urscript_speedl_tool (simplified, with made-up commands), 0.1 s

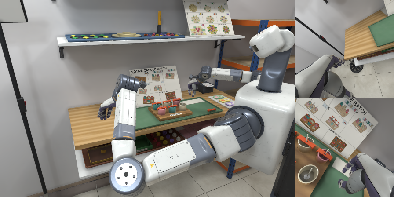R 333 551 1388, -1 100 1, -40 -1 92, 10, tips 15 28 124, 16 65 125, 7 42 72, -10 41 65, -21 39 59. L -137 439 780, 0 100 0, 73 0 -68, 96, tips 15 12 123, 21 -106 124, 4 -106 125, -12 -107 122, -28 -104 102. Base. Camera 675, 1 39 92, 100 -2 0

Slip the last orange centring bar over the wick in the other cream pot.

right: speedl(in_tool([-0.173, -0.122, 0.055, 0.00, 0.00, 0.00]), a=5)
right: rq_move(226)
right: set_thumb([0.000, 0.000, 0.000])
right: set_index([0.000, 0.000, 0.000])
right: set_middle([-0.005, 0.009, 0.011])
right: set_ring([0.000, -0.010, 0.008])
right: set_little([-0.001, 0.001, 0.011])
left: speedl(in_tool([0.000, 0.000, 0.000, 0.00, 0.00, 0.00]), a=5)
left: rq_move(0)
left: set_thumb([0.000, 0.000, 0.000])
left: set_index([0.000, 0.000, 0.000])
left: set_middle([0.000, 0.000, 0.000])
left: set_ring([0.000, 0.000, 0.000])
left: set_little([0.000, 0.000, 0.000])
set_base([0.000, 0.000, 0.00])
